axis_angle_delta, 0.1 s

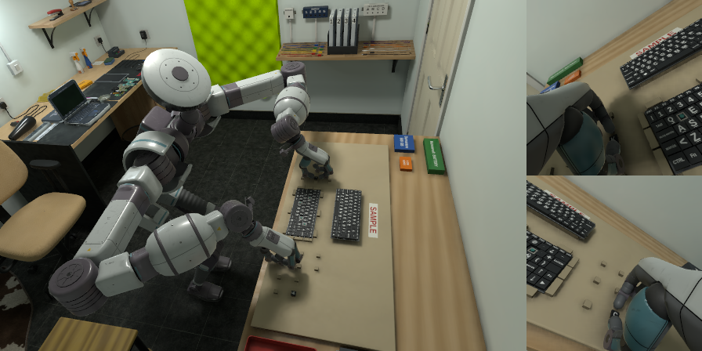R 594 -420 21, 0 -1 -100, 99 -12 0, 5, tips 24 40 134, 26 76 136, 9 55 92. L 660 4 21, -1 -1 -100, -100 -7 1, 5, tips 24 -40 133, 26 -77 135, 8 -55 93. Camera 780 -1048 964, -24 72 -65, 97 21 -11

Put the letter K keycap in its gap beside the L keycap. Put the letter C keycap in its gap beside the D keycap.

right position: 0.0 0.0 -0.1; rotation: 0.00 0.00 -1.00 0.5; gripper: 0.0; thumb: 0.0 0.5 0.0; index: 0.1 -0.6 0.0; middle: 0.0 0.0 0.0
left position: 0.0 0.0 0.0; gripper: 0.0; thumb: 0.0 -0.5 0.0; index: 0.0 0.5 0.0; middle: 0.1 0.1 -0.1
